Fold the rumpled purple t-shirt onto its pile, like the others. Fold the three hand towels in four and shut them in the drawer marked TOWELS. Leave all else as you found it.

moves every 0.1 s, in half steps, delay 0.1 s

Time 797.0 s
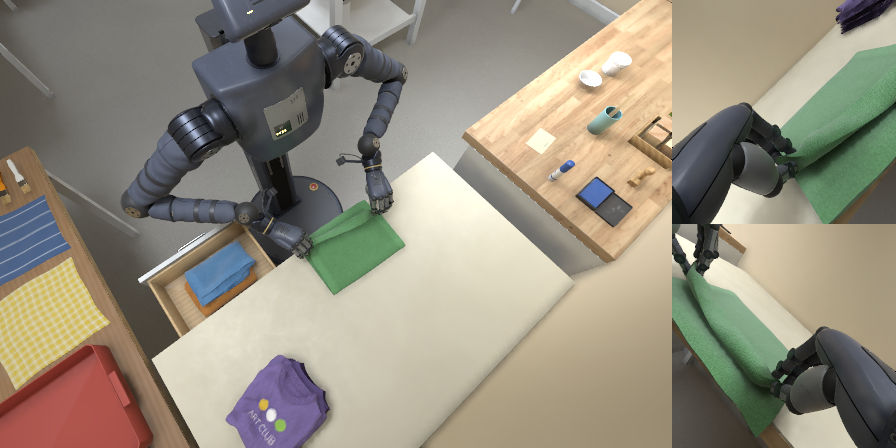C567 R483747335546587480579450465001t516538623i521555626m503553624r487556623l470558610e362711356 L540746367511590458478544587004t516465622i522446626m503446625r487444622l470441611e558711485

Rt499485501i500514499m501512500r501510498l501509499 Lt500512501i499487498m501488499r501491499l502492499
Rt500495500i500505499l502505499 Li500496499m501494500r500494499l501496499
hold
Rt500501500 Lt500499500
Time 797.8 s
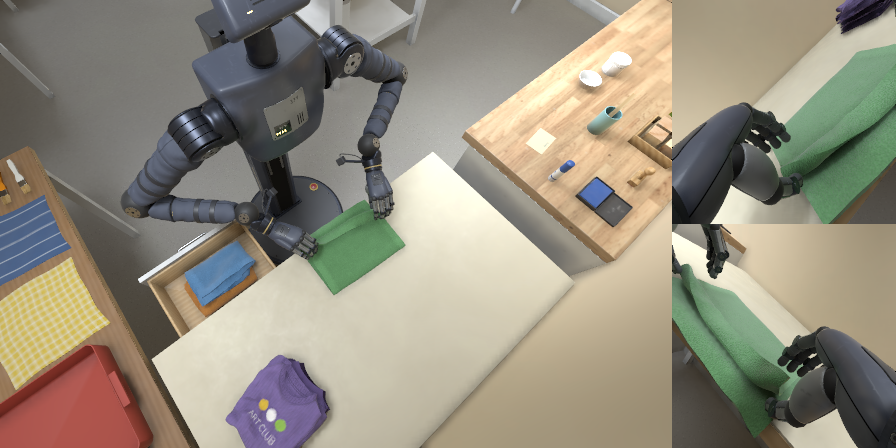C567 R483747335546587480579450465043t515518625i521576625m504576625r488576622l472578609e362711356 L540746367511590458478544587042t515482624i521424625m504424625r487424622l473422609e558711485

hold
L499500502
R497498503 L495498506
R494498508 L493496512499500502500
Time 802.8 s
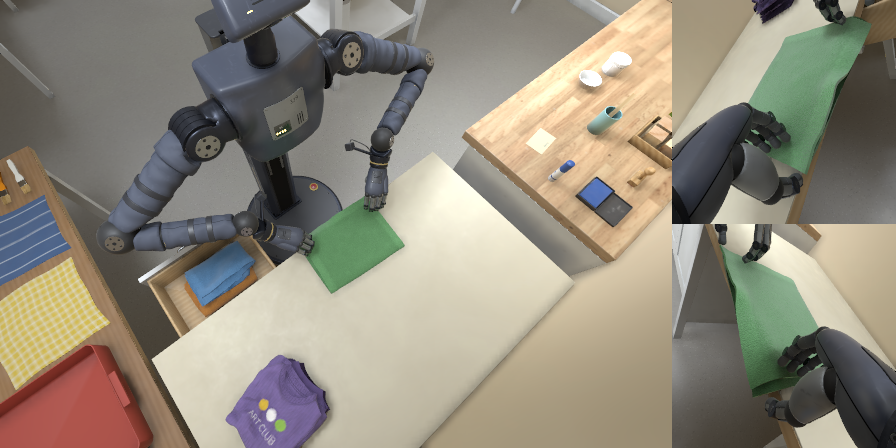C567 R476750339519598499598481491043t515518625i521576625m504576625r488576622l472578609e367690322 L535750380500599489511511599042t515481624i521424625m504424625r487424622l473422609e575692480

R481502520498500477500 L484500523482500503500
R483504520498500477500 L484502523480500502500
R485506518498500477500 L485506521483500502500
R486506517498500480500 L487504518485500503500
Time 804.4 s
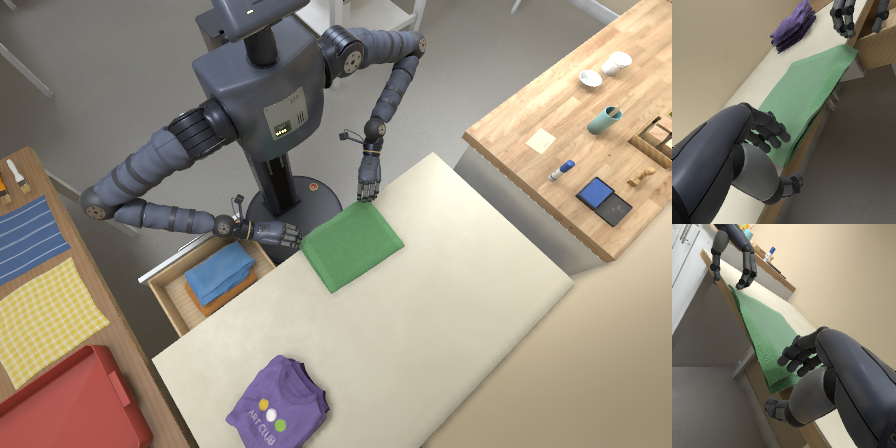C567 R468752345551586501586449501043t515518625i521576625m504576625r488576622l472578609e351689345 L530750386497595469512531594042t515481624i521424625m504424625r487424622l473422609e569688492

R488504480503474487500e506508492 L509492489510500500500
R494504482502472488500e513516487 L510494488508500499500
R500504482500472487500e521522481 L510494485510500498500
R507506479503472487500 L511496483514500499500
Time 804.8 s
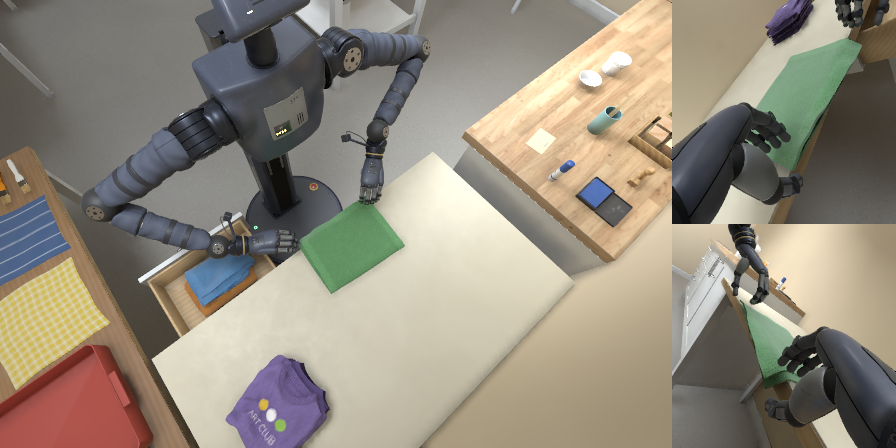C567 R465753340558580513578440517043t515518625i521576625m504576625r488576622l472578609e353690343 L532748384497597476512524596042t515481624i521424625m504424625r487424622l473422609e572688488

R516508477505472488500 L512496479517500498500e520506460
R523510475506472489500 L512496479518500497500
R526508478505472491500 L511496481520500498500
R528506492504478493500 L507500488517500498500
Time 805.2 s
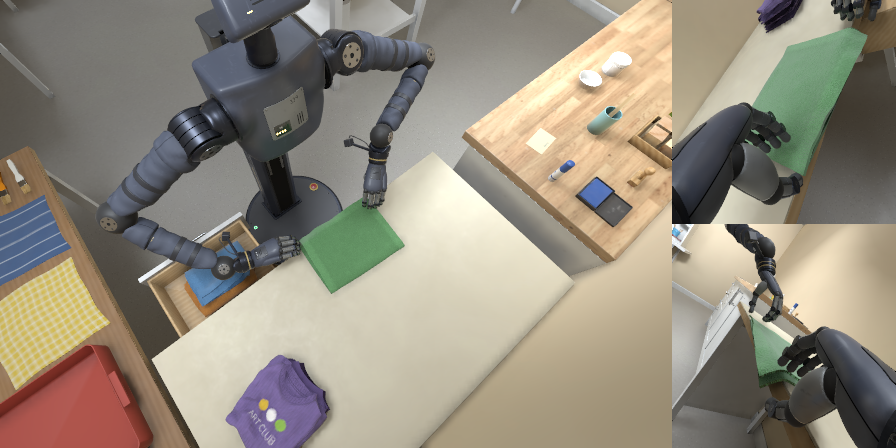C567 R469754336561574528567433530043t515518625i521576625m504576625r488576622l472578609e360698337 L534748380499599487512513598042t515481624i521424625m504424625r487424622l473422609e576690480

R529502506502486494500 L504502493513500497500
R530500520 L501506498508500499500
R532498527 L500508500
R532500527 L500510500503500500500
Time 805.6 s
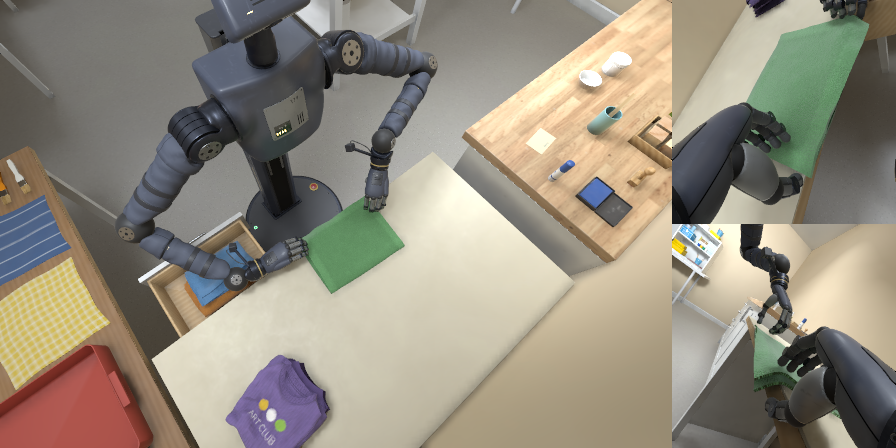C567 R475755337561571537560429537043t515518625i521576625m504576625r488576622l472578609e368705334 L535748379500600498512502599042t515481624i521424625m504424625r487424622l473422609e577692474

R529500521 L500510500
R522500518 L500508500
R515498513
R508500506 L498502499
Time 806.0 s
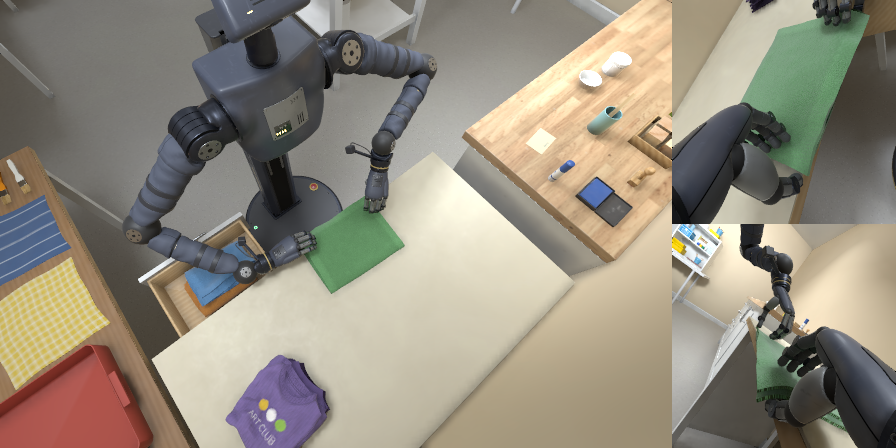C567 R481755342560571537561429537043t515518625i521576625m504576625r488576622l472578609e370708334 L536750379500600499512501599042t515481624i521424625m504424625r487424622l473422609e577693474

hold
hold
hold
R500496500t500505500i500496500m500495500r500495500l500495500
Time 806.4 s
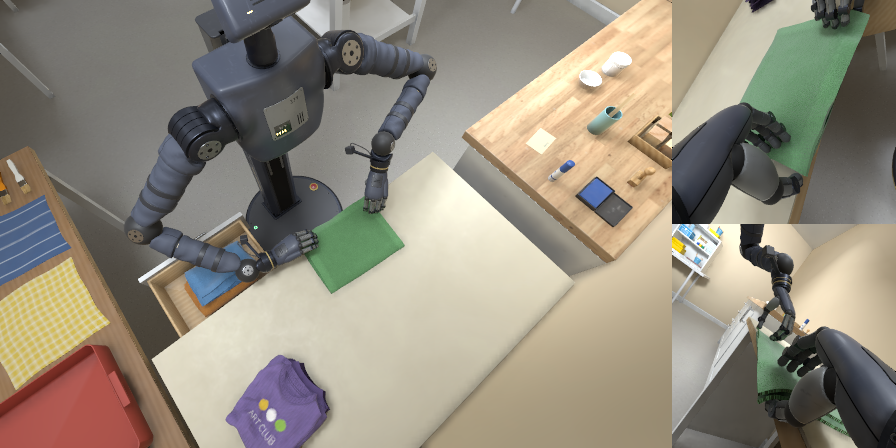C567 R482755343561571536561429537043t515518625i521576625m504576625r488576622l472578609e371708334 L535751378500600499512501599042t515481624i521424625m504424625r487424622l473422609e577693473

R500494500
R501492498t500505500i500496500m500495500r500495500l500495500
R501492498t500505500i500496500m500495500r500495500l500495500
R500492497t500504500i500496500m500495500r500495500l500495500
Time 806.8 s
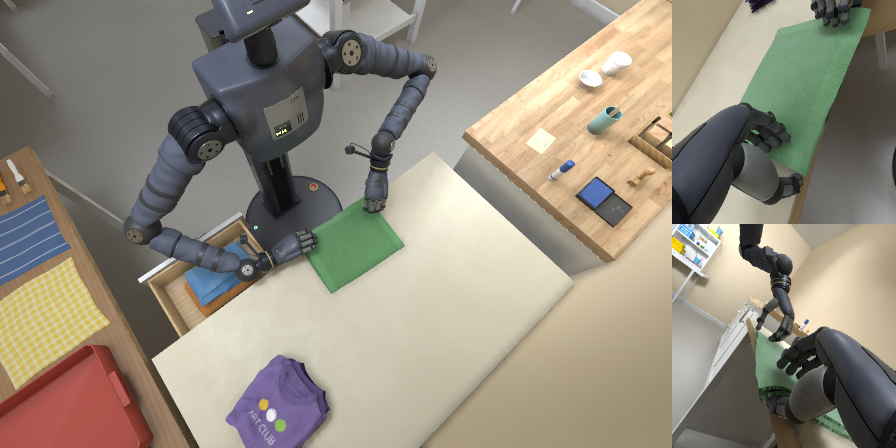C567 R482754342561571536561429536032t515523625i521571625m504570625r488571622l472572609e371708334 L535751378500600499512501599042t515481624i521424625m504424625r487424622l473422609e577693473

R500494497t500505500i500496500m500495500r500495500l500495500
R501496498t500505500i500496500m500495500r500495500l500495500
R501496498t500505500i500496500m500495500r500495500l500495500
R503498497t500505500i500496500m500495500r500495500l500495500
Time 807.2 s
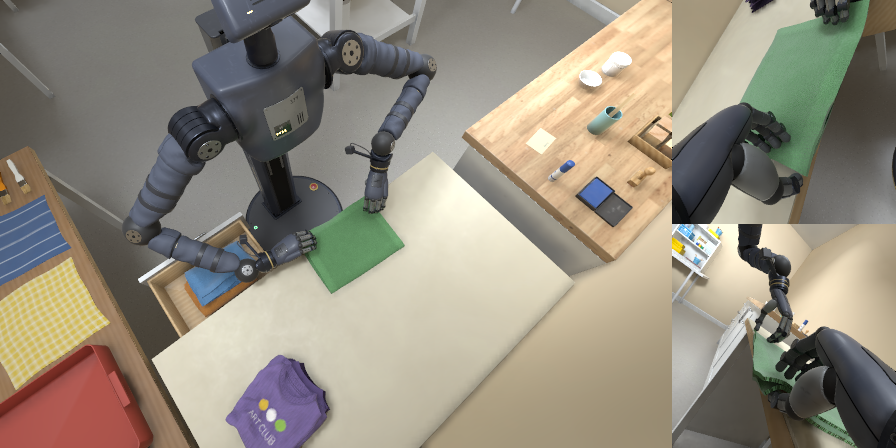C567 R482752342561571536561429536021t515529625i521566625m504564626r488564622l472566609e370707334 L535751378500600499512501599042t515481624i521424625m504424625r487424622l473422609e577693473

R503498497t500505500i500496500m500494500r500495500l500495500
R503498497t499505500i500496500m500494500r500495500l500495500
R503498497t499505500i500495500m500494500r500495500l500495500
R503498497t499506499i500495500m500494499r500495500l500495500
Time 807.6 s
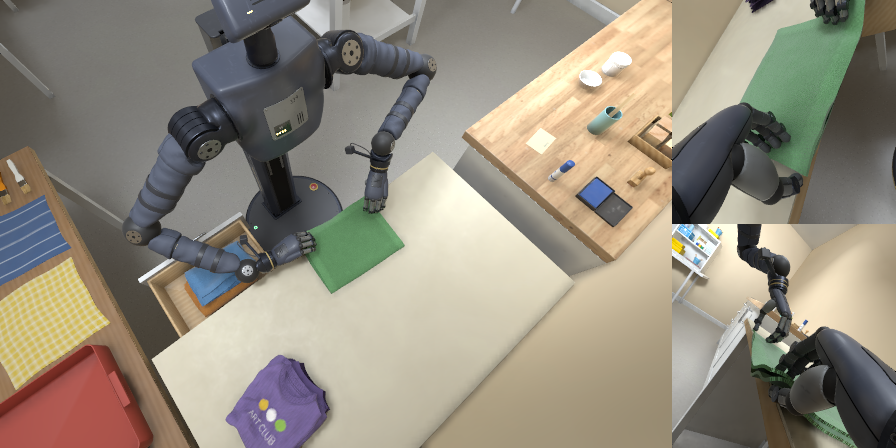C567 R483752342561571536561429536010t517534625i521561625m504557626r488558622l472559609e371707333 L535751378500600499512501599042t515481624i521424625m504424625r487424622l473422609e577693473

Rt498507499i500495500m500494499r500495500l500495500
Rt498507499i500495500m500494499r500495500l500495500
Rt498508499i500494500m500493499r500495500l500495500
Rt498505499i500493500m500495499r500495500l500495500
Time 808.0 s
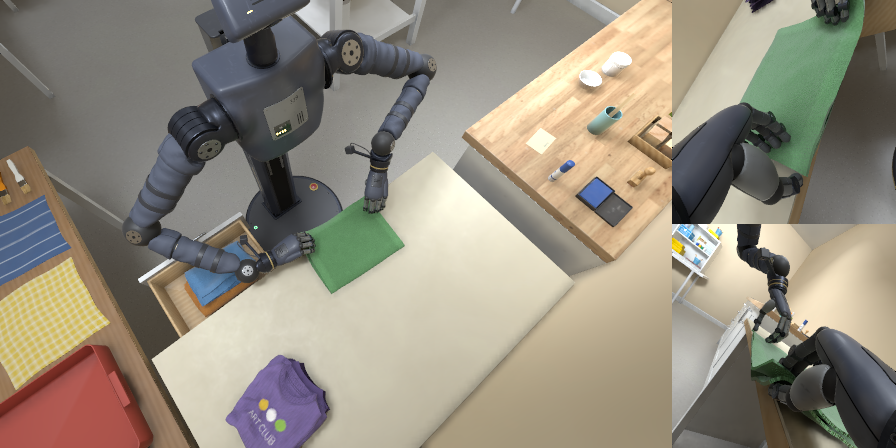C567 R483752341560571537561429536005t517535626i521557626m504554627r488551622l472553609e371707333 L535750379500600499512501599042t515481624i521424625m504424625r487424622l473422609e577693473

Ri500492498m500498498
Rt498507498m500496498
Rt499521493i499490496m501492496 L500500500
Rt501534486i498483493m501488495
Rt503543478i497478490m502486493
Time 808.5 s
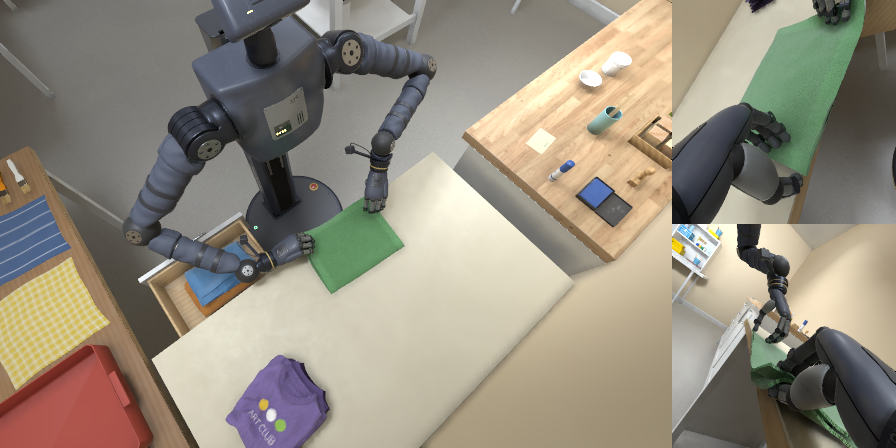C567 R483752342560571537561429536003t517535626i522554626m504553627r487549623l472549609e371707333 L535750379500600499512501599042t515481624i521424625m504424625r487424622l473422609e577693473

hold
hold
hold
Ri497478489 L500502500
hold
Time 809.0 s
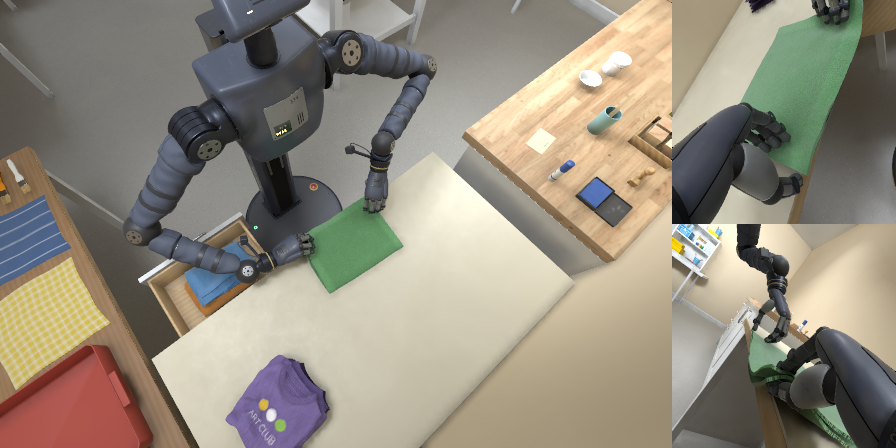C567 R483751341561571536560429537001t518537626i522554626m509553627r487548622l472549609e371707333 L535751379500600499512501599042t515481624i521424625m504424625r487424622l473422609e577693473

hold
hold
L500502500
hold
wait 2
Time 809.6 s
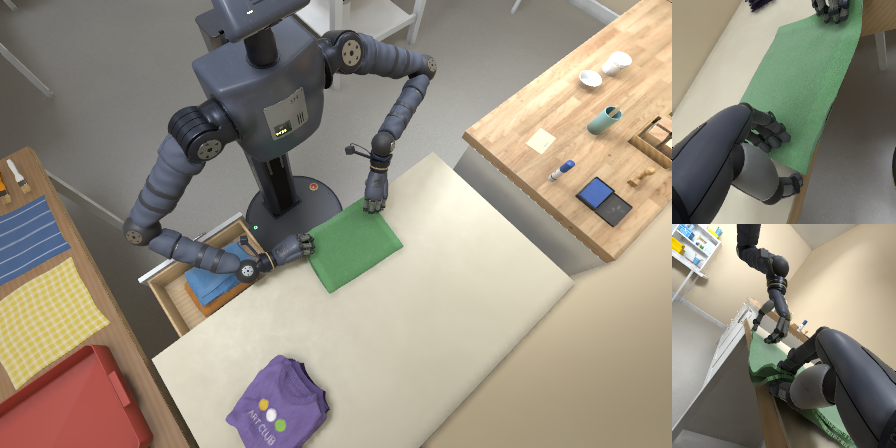C567 R483751341561571536560429537001t518538626i521554626m509553627r487548622l472549609e371707333 L535751379500600499512501599042t515481624i521424625m504424625r487424622l473422609e577693473

L497500503m500501500
L494500508501496498500
L489502514501492498500
L486502517500490500500
L487502518500492500500
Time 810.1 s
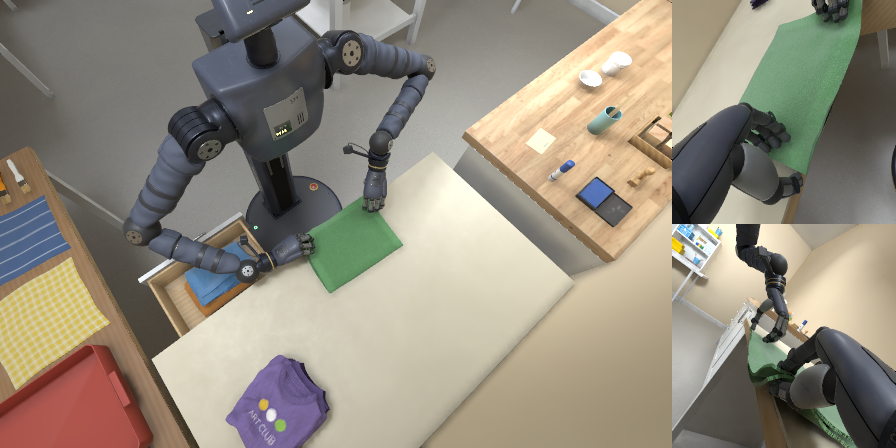C567 R483751341561571536560429537001t518538626i521554626m509553627r487548622l472549609e371707333 L534751380500600499509501600042t515481624i521424625m504424626r487424622l473422609e576694474

L491502514500494500500
L494502508i499501500m501501499
R500502500
hold
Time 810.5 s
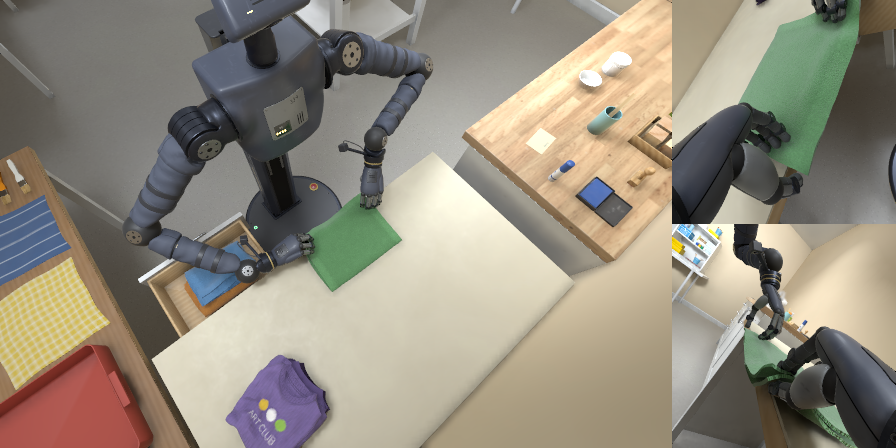C567 R483751341561571536560429537001t518538626i521554626m509553627r487548622l472549609e371707333 L532751383500600499505501600042t515482624i521424625m504424625r487424622l473422609e575695476

hold
L504482495500502500500t500498500i500502500m499500500r500506500l500505500
L506462489500506500500t501486498i500508499m499503500
L511448478500514500500t500497500i500502500m499500500l500504500
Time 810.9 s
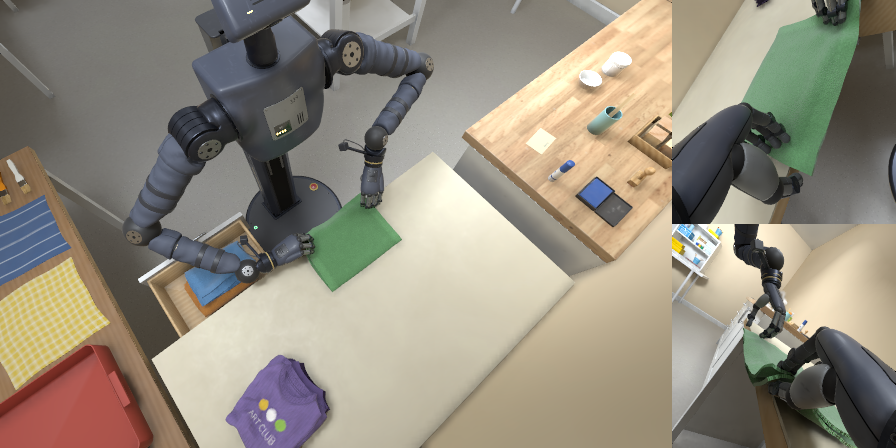C567 R483751341561571536560429537001t518538626i521554626m509553627r487548622l472549609e371707333 L532749382500600499506501600040t515480624i521426625m504425625r487427622l473425609e575694476

L512444466502518501500t501486498i500508499m500504500r500503500l500503500
L510450451502522501500t499505501i500498500m500501500r500498500l500498500
L504458439500524500500r500497500
L498468431500522500500m500500501
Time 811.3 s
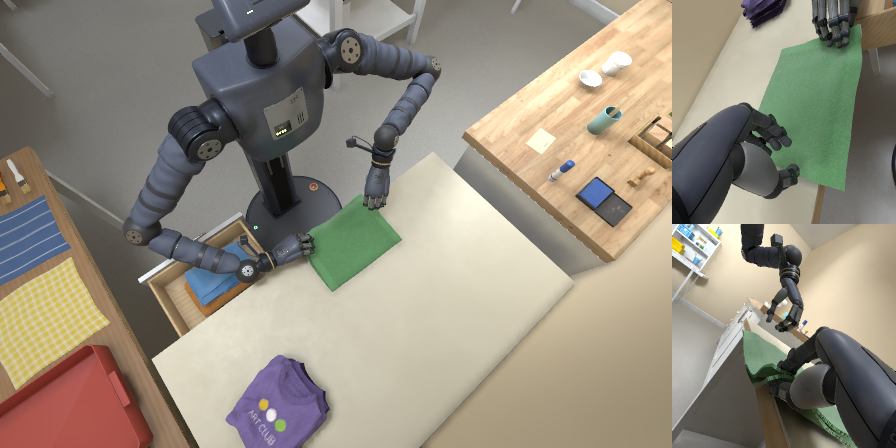C567 R483751341561571536561429537001t518538626i521554626m509553627r487548622l472549609e371707333 L534738374500600500520500598029t516473623i521430625m504428625r487429622l473427609e580691469

L493474430500520500500
L489480429500520500500
L486484426500522500500
L482490425503522500500
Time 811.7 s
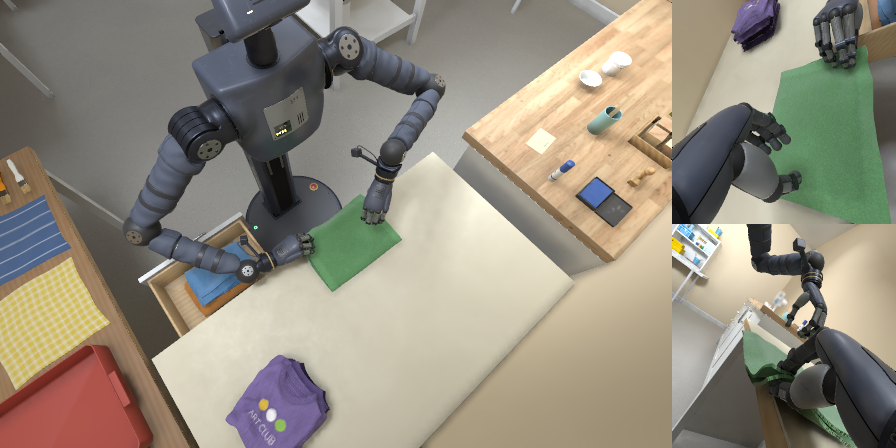C567 R483751341561571536561429537001t518538626i521554626m509553627r487548622l472549609e371707333 L533733359500600500536500593035t515478624i521428625m504428626r487427622l473425609e582693452

L479494428503520500500
L475500430501518498500
L471504432501518498500
L467506431501518498500
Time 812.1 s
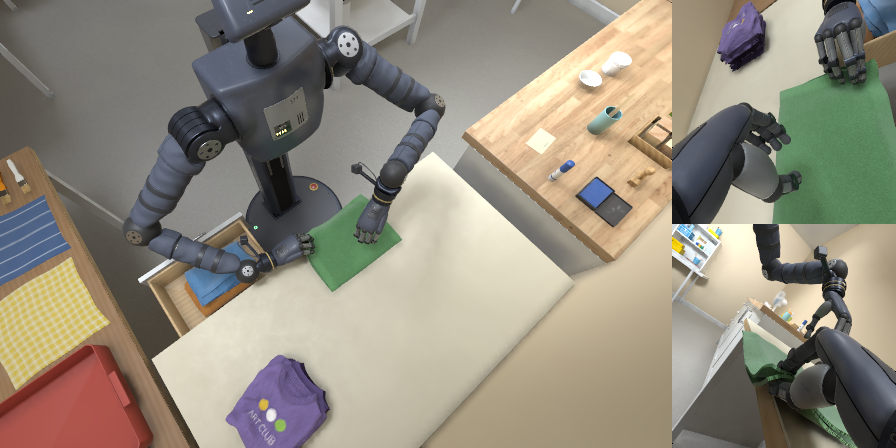C567 R483752341561571536561429537001t518538626i521554626m509553627r487548622l472549609e371707333 L528732343501600502549498587035t515478624i521428625m504428626r487427622l473425609e580695433

L465510432501516498500
L463512435503514497500
L463514435503516497500
L461516437501516498500
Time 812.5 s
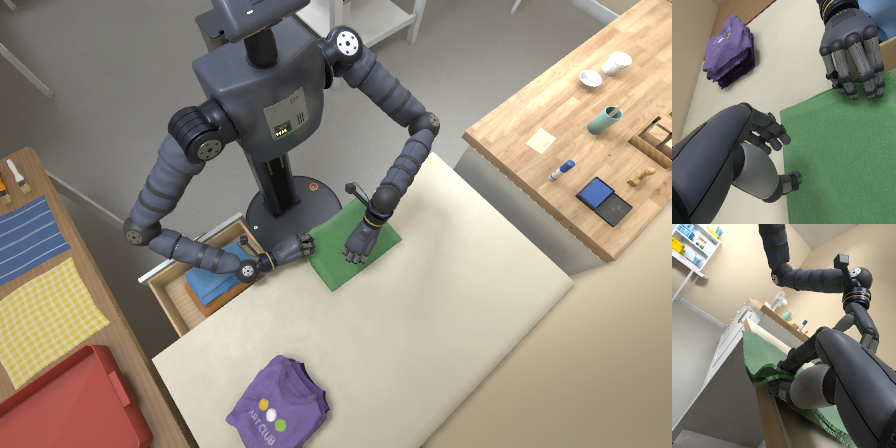C567 R483752341561571536561429537001t518538626i521554626m509553627r487548622l472549609e371707333 L520734328503600504560495580035t515478624i521428625m504428626r487427622l473425609e573696415

L460518438501516498500e460494433
L458520441503516497500e457490433
L457524446503516497500
L460528451501514498500
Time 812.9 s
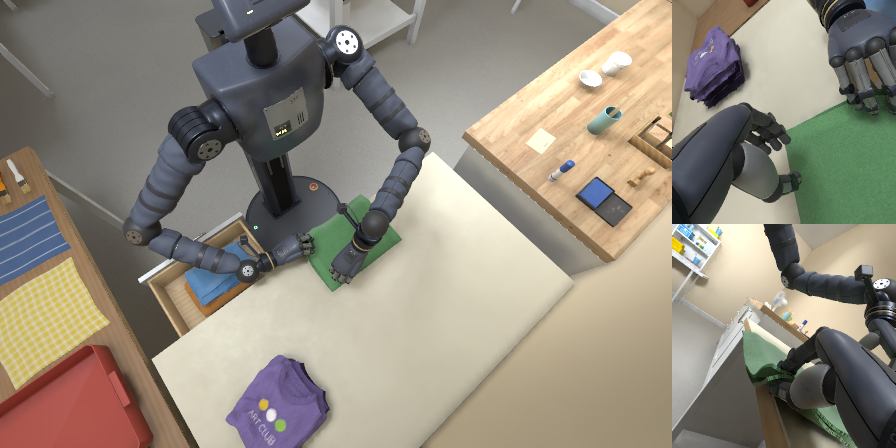C567 R483752341561571536561429537001t518538626i521554626m509553627r487548622l472549609e371707333 L511738315505600506569492572035t515478624i521428625m504428626r487427622l473425609e564695400

L465532461500510497500
L473528473500506497500
L481520482501504498500
L492512491501504498500
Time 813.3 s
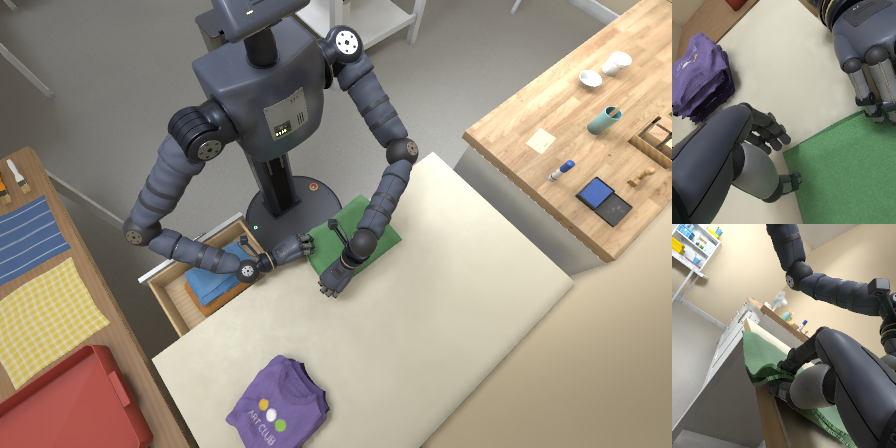C567 R483752341561571536560429537001t518538626i521554626m509553627r487548622l472549609e371707333 L505744308507600507574490567035t515478624i521428625m504428626r487427622l473425609e555695391

hold
L500500500
hold
hold
L500506500
